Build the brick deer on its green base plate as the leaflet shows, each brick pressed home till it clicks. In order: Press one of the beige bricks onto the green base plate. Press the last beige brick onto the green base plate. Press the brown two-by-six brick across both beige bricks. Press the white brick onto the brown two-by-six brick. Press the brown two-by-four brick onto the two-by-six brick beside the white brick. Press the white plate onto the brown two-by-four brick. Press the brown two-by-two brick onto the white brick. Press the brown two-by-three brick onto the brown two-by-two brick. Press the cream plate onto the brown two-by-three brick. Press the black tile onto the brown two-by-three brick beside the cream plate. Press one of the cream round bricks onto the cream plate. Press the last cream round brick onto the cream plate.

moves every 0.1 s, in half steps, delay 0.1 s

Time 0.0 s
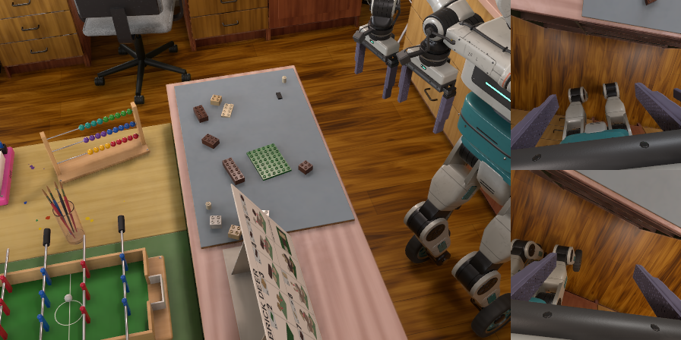C547 R581774588500600500453500588128e607704658 L598748522500600500453500588128e647693467

hold
B504500496
B513500486
B526499472
R496502501 B539499459
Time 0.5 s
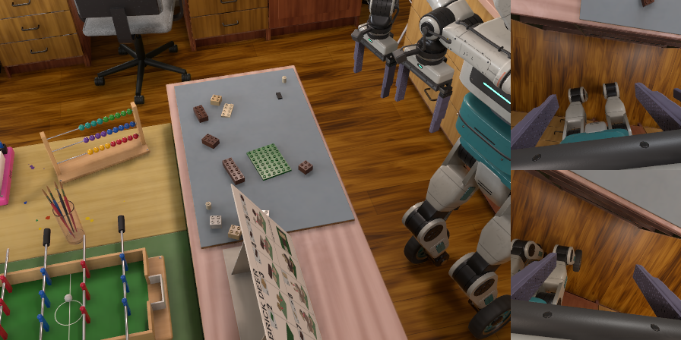C547 R579774590500600500455500590128e607704659 L594748523500600500456500590128e643693466

L494502501 B550498449
B557497441
B561496436
R501502502 B561496435
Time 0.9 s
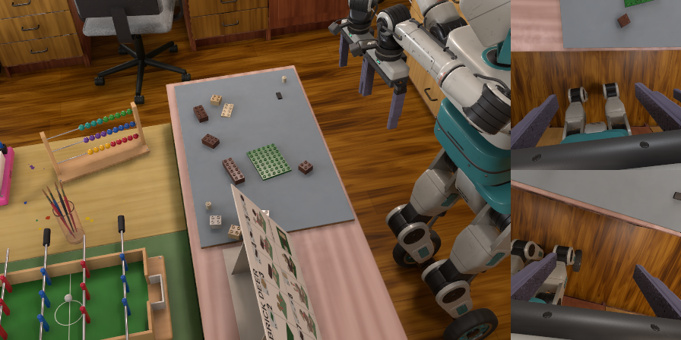C547 R565774598500600500471500596128e605704661 L569748530500600500471500596128e612693465

L501500502 B559497437
B555497442
B548497449
B538498460
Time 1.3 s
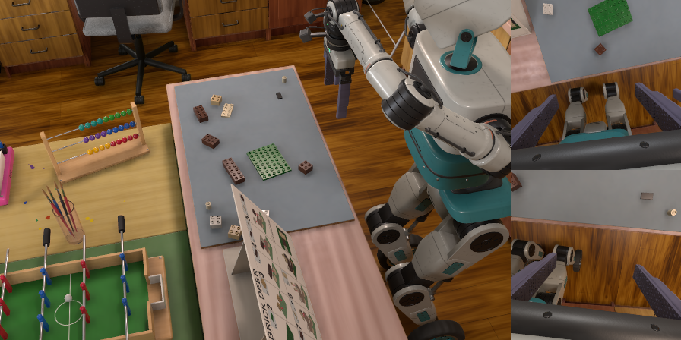C547 R552775610500600500489500599128e603704665 L543748542500600500489500599128e572693471

B526499472
L503498498 B513500486
R501498497 L502498496
hold
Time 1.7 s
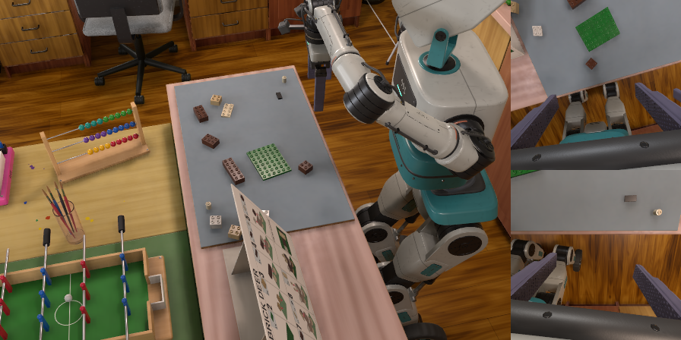C547 R547775615500600500496500600128e602704667 L533748548500600500496500600128e553693477

L502500499
hold
hold
hold
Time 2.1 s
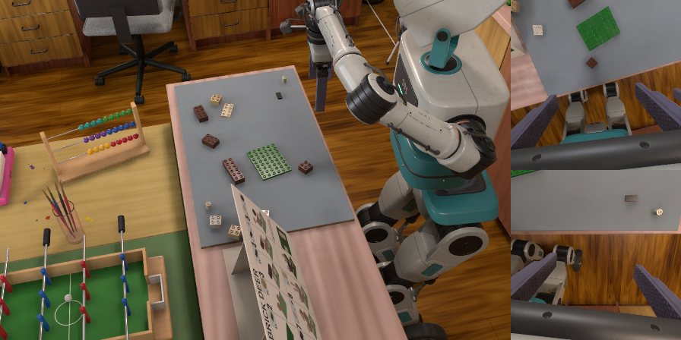C547 R547775615500600500496500600128e602703666 L534748548500600500496500600128e554693476

L499500498500500500460
L492496491501496502460
L483498480499490503460
L467516464499480506500
L454538451498472508500
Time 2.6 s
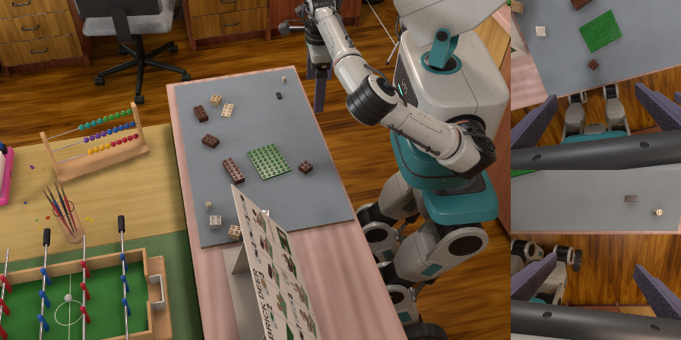C547 R547775615500600500496500600128e602704666 L532747546499600500493500600128e554693475

L446550442498468508460
L442556440498466508461
L442560440497464509500e497516462
L444562439497464509500e498514468
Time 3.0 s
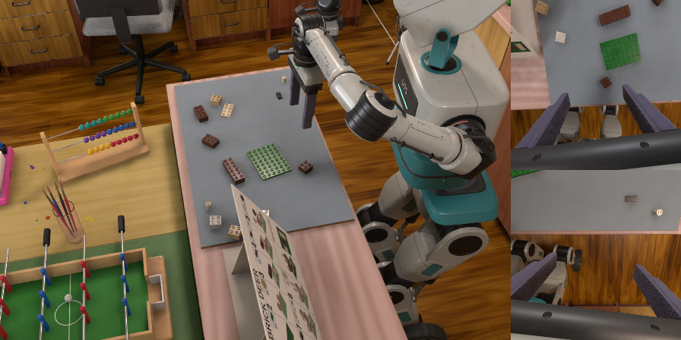C547 R547774615500600500496500600128e602704666 L521758534493600498470500595088e552697465

L444562439497466509500
L441562438495466508500
L441560438494466509500
L442560440494466509500
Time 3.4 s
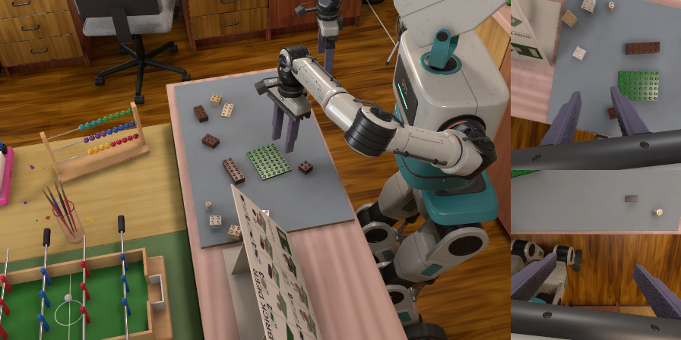C547 R547774615500600500496500600128e602704666 L508772520488599492445500584049e551701459

L442560440494466509500
L444562439493466507500e489524498
L444560439493466507500e486526504
L442560440493466507500e484532508
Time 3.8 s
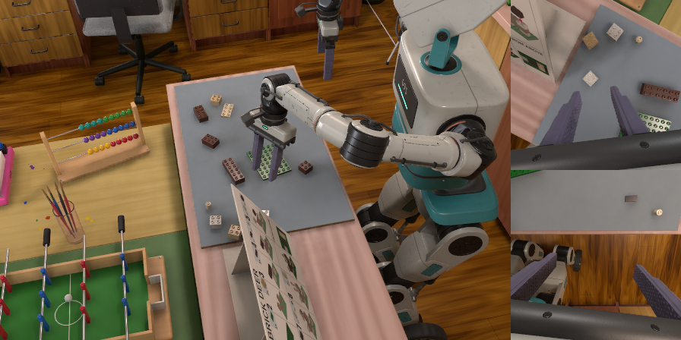C547 R547774615500600500496500600128e602704666 L495785506486598484425500566049e548707457

L442562440492466505500e481538515
L445562440492468505500e480542517
L449558447492472505500e482542521
L457552456493474504500
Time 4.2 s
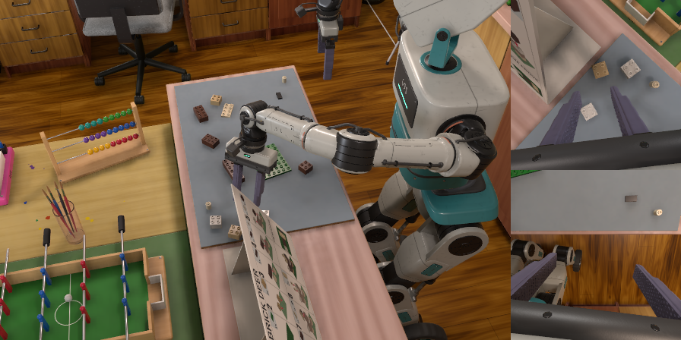C547 R547774615500600500496500600128e602703666 L483799493488596474411500545049e544716460

L471542469495482503500
L484532482497490502500
L493516493
hold
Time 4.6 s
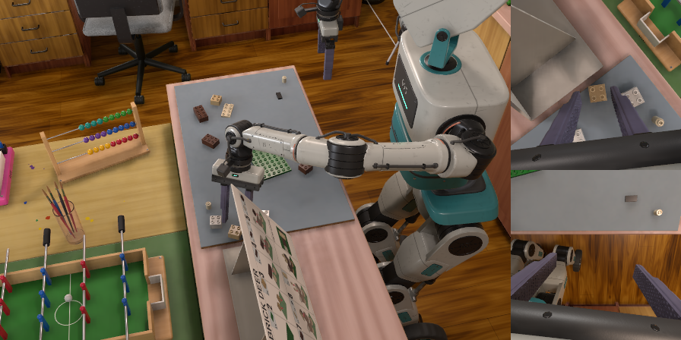C547 R547775615500600500496500600128e602704666 L476809486490595469405500531049e541724464

hold
L500500500
hold
L500506500
L501518502
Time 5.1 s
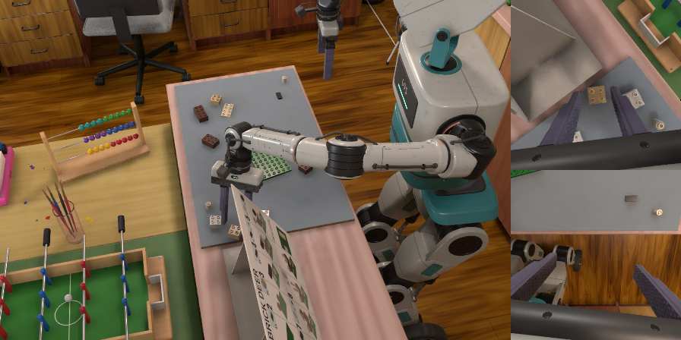C547 R547774615500600500496500600128e602704666 L476809485490594469405500531049e541724464

L499528503
L498530501
L500526500
L500518500
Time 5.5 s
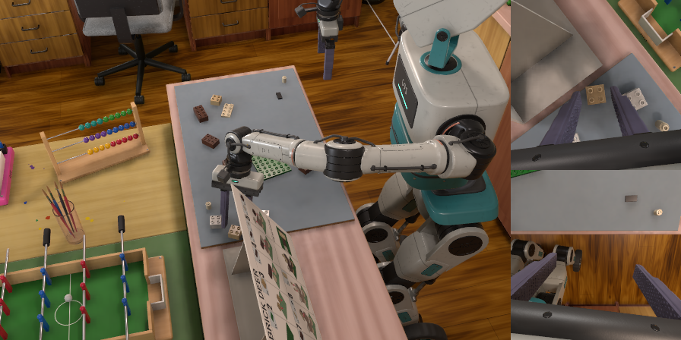C547 R547775615500600500496500600128e602704666 L475814486490595469405500531049e541727465

L500508500
hold
hold
hold
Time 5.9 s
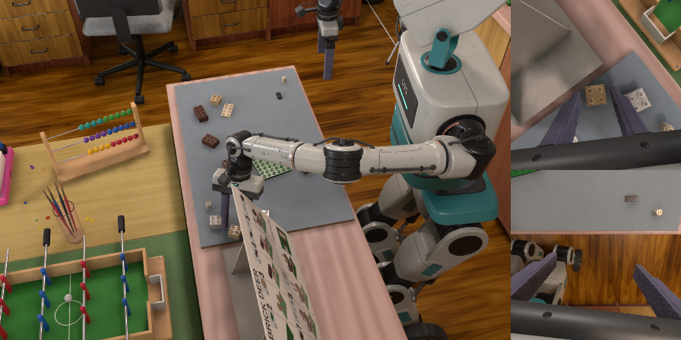C547 R547774615500600500496500600128e602703666 L476817486490594469405500531049e540729465

L500500500500500500460
L500500500500500500460
L500500500500500500460
hold
L500500500500500500469
hold
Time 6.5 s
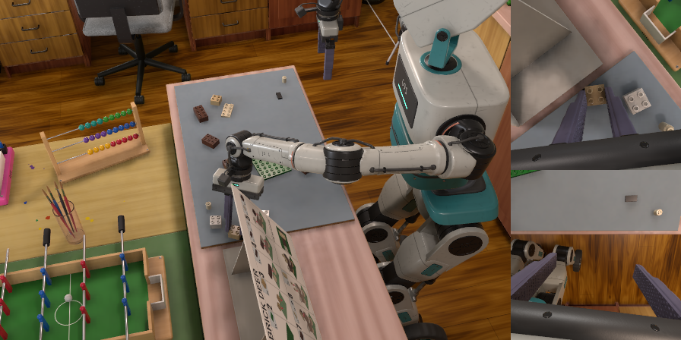C547 R547775615500600500496500600128e602704666 L476817486490594469405500531030e540729465

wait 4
L500494504500502500500
L506482513500504500500
L516474532500512500500e506472501
L529476560500524500500e505466508
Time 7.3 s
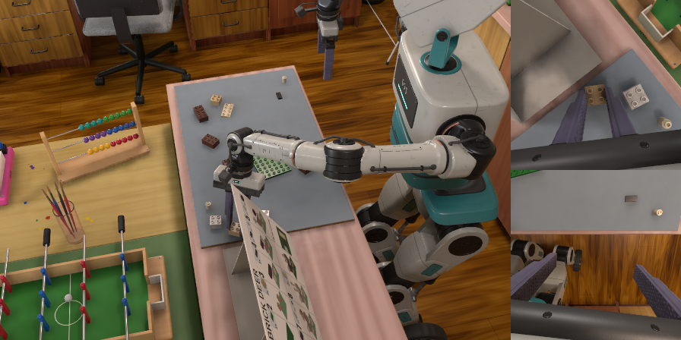C547 R547775615500600500496500600128e602704666 L477814488489594469406500534030e541728465

L538482580500532500500e504470514
L541488590500536500500e501478521
L542492592502536499500e500484526
L544494591502536499500e501484531
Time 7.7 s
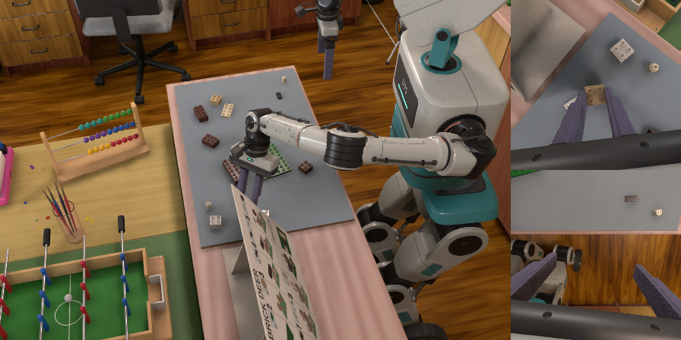C547 R547774615500600500496500600128e602703666 L485811505481594473417500556030e541721468

L545494592500536500500
L544494591499536498500
L542494592501536497500
L542496592502536499500e504490543
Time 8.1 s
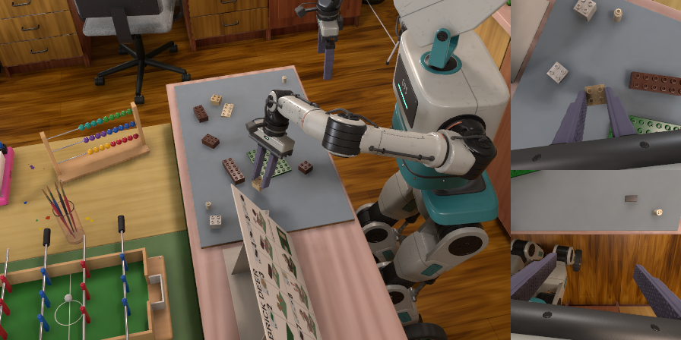C547 R547774615500600500496500600128e602703666 L495809526475594479436500577030e542718476

L542500587500536500500
L536502579500532500500
L528512558502524499500
L516524532502512499500
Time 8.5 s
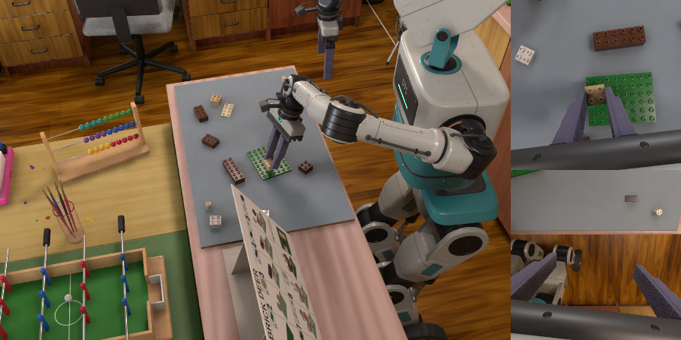C547 R547775615500600500496500600128e602703666 L503809544471595486457500590030e542717485

L506522513501506502500
hold
L500502500500500500500
hold
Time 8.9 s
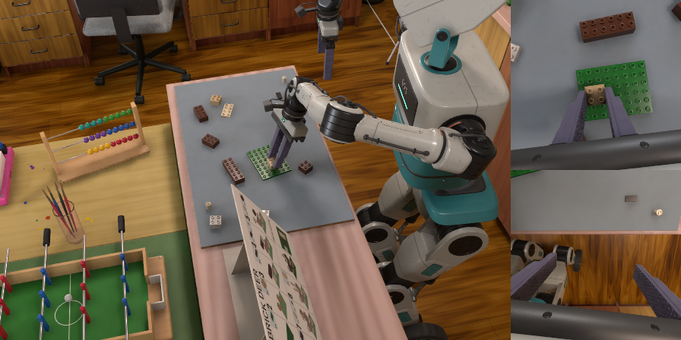C547 R547774615500600500496500600128e602703666 L504813547470594487461500592030e542720488

hold
L499502498
L499506498
L497508499
L497506499
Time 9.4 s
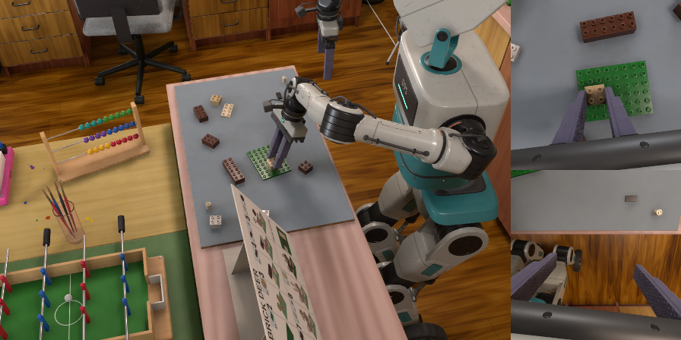C547 R547774615500600500496500600128e602704666 L504813546470594487461500592030e542720488

hold
L499502498
hold
L502502499
L501502502
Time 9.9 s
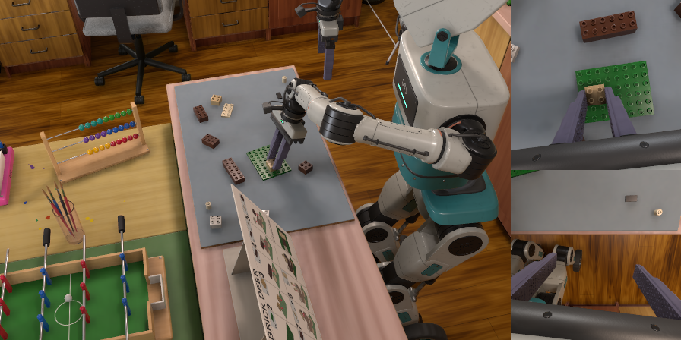C547 R547774615500600500496500600128e602704666 L504814546470594487461500592030e542721488

hold
L500508500
L500514500
L497520499
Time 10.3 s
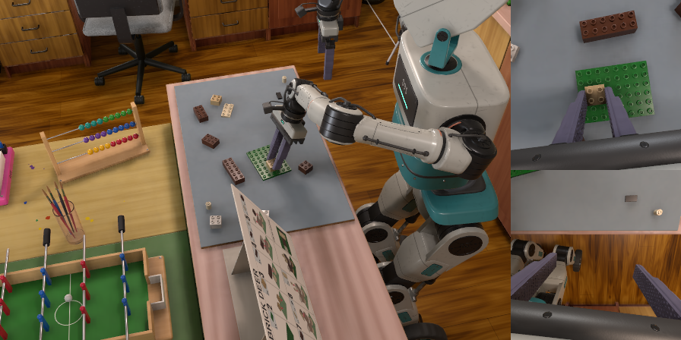C547 R547774615500600500496500600128e602704666 L504815546469594487461500592030e542721488

L497524499
L497526499
hold
L499516498
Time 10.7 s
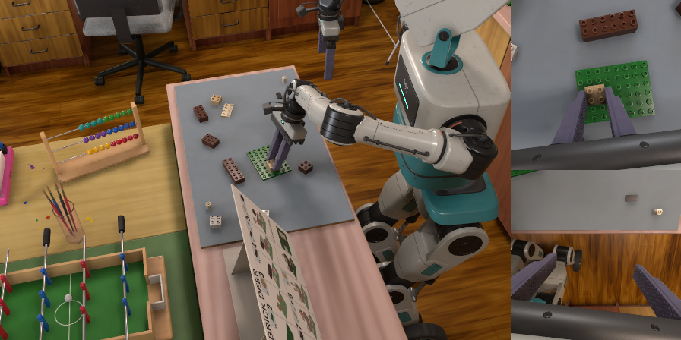C547 R548774615500600500496500600128e602703666 L504815546470594487461500592030e541722488

L500506500
L500502500
hold
hold
hold
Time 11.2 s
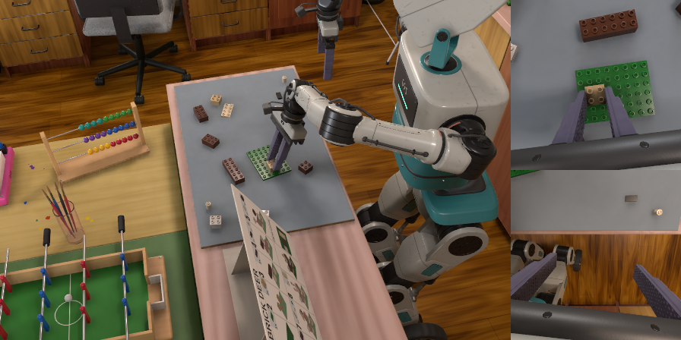C547 R547775615500600500496500600128e602704666 L504815546470594487461500592030e541722488

L500502500500500500516
hold
L500500500
hold
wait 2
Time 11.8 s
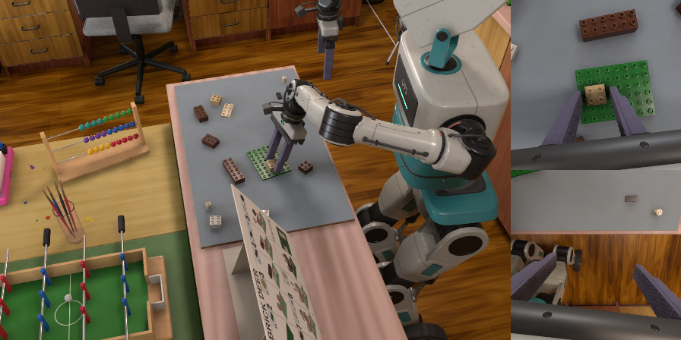C547 R547774615500600500496500600128e602704666 L504815546470594487461500592046e541722488

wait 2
L500498500
L500486500e504486502
L502472499501500497500
L507456493503500491500
L515446483507500481500
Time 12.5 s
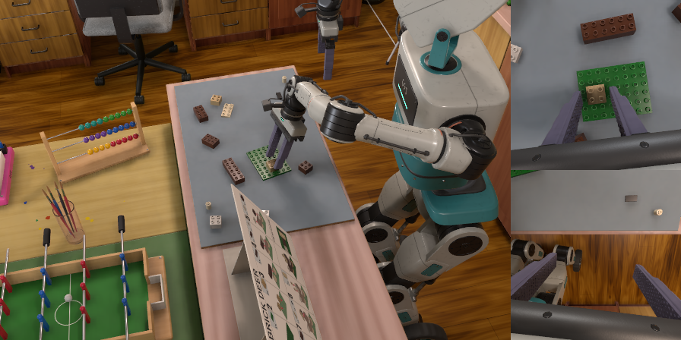C547 R547775615500600500496500600128e602704666 L504811546471595488461500592046e542719488

L519448478511500476500
L523456476513500472500
L522468479512500474500
L518478484509500477500
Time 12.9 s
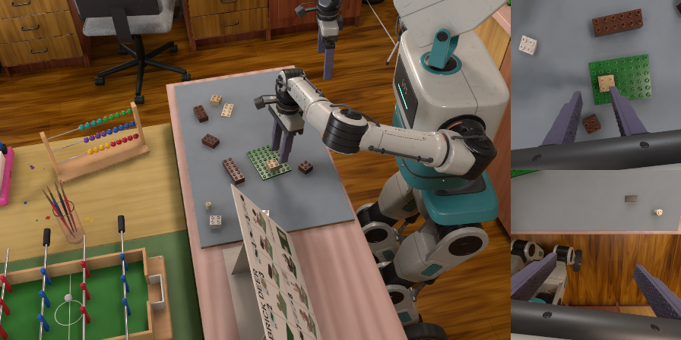C547 R547774615500600500496500600128e602704666 L509800541489599496461499592046e542717477

L513492487506500484500
L508502490503498491500
hold
L500502500501500497500
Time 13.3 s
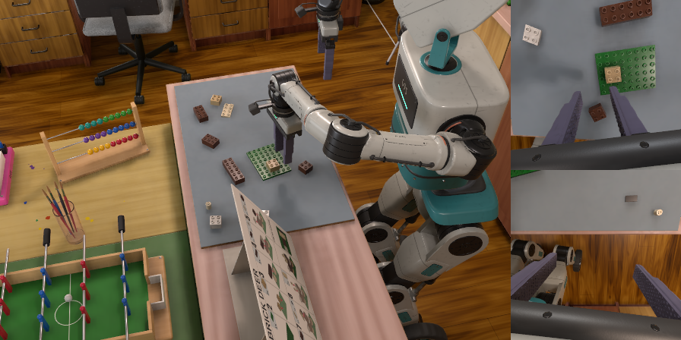C547 R547774615500600500496500600128e602704666 L511798539499600500460499592046e542718471

hold
hold
hold
R498500504500502500500
R489496512499504503500
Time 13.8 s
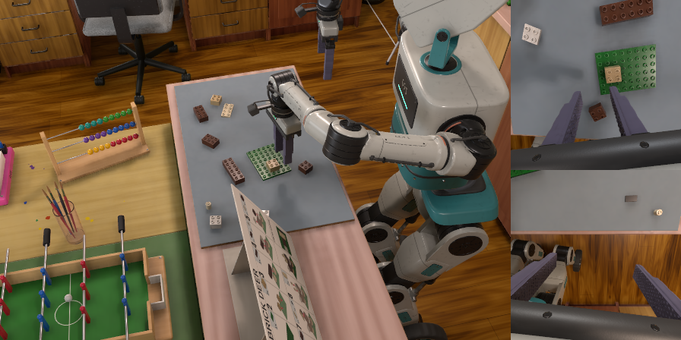C547 R547774615500600500496500600128e602704666 L511799539500600500460500592046e542719471

R476492522497510507500e512510507
R467488538495514508500e518514510
R458486553495518510500e520522513
R452486566495524510500e522530516
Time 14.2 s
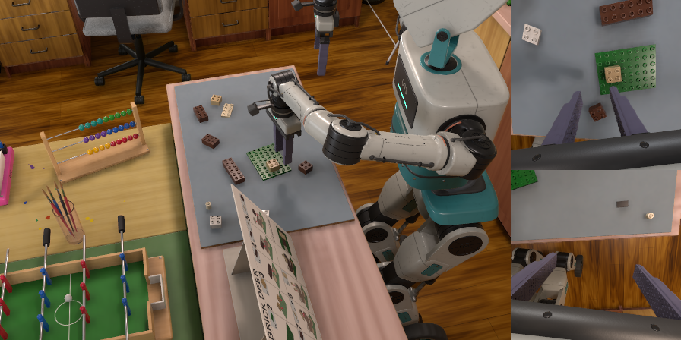C547 R543773620496600498503502600128e604706668 L511799539500600500460500592046e542719471

R449488580494528513500e521534515
R451494594494530513500e522540516
R455500603493530512500e518548517
R460512611493532507500e513552516
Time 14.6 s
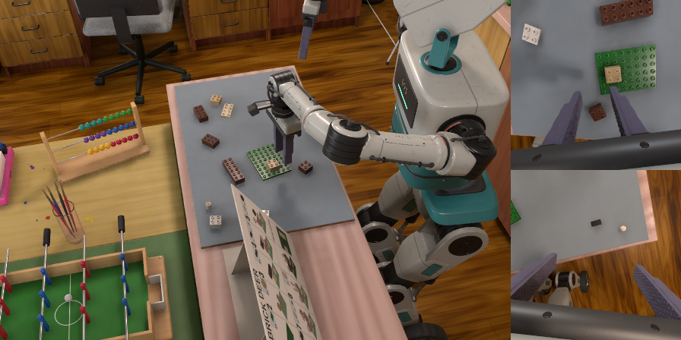C547 R532770637486599494523509597128e609714671 L511799539500600501460500592046e542719471

R467524614493532504500e506552513
R473534613495532503500e498554511
R479546608497530499500e489556509
R486556600497526495500e481554507
